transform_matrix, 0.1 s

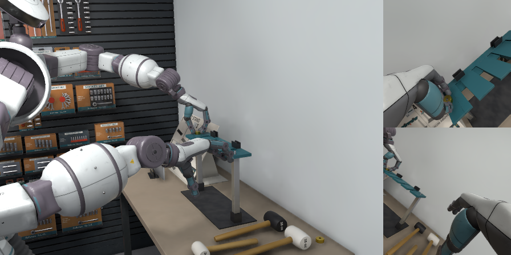R 563 -423 301, 55 15 -82, 79 21 57, 119, tips 21 -14 152, 30 130 154, 6 130 155. L 765 175 290, 0 1 -100, -98 18 0, 15, tips 21 -41 152, 31 -78 154, 5 -75 153. Base. Camera 114 -1455 693, 35 91 -22, 93 -37 -4
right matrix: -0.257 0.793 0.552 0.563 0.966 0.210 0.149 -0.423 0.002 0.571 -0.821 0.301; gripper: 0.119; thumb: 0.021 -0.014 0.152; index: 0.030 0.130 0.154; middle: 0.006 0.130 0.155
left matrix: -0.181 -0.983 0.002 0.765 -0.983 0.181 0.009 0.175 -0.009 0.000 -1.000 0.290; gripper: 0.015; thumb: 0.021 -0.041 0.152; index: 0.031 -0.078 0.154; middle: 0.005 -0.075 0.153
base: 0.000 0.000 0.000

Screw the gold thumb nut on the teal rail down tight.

right matrix: -0.257 0.793 0.552 0.563 0.966 0.210 0.149 -0.423 0.002 0.572 -0.820 0.301
left matrix: -0.333 -0.943 -0.006 0.765 -0.943 0.333 0.004 0.175 -0.002 0.007 -1.000 0.289; gripper: 0.001; thumb: 0.026 -0.067 0.142; index: 0.029 -0.058 0.147; middle: 0.006 -0.068 0.149
